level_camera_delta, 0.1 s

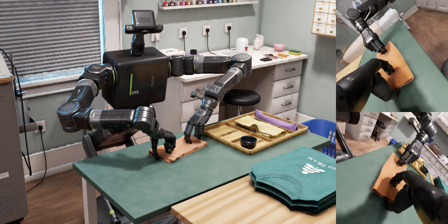R -14 721 1496, 5 100 5, 67 -7 74, 52, tips 15 13 124, 23 80 125, 6 80 125, -10 40 66, -21 39 60. L 121 721 1647, -5 100 -6, 67 7 74, 52, tips 14 -13 124, 24 -80 125, 6 -80 125, -10 -40 66, -22 -39 60. Base. Camera 738, 0 34 94, 100 -1 0

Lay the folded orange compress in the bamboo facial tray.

R500504500500500500493t500505500i501495500m500496500r500500500l500500500 L500505501500500500493t501495500i500505500m500504500r500501500l501500500 B500500500
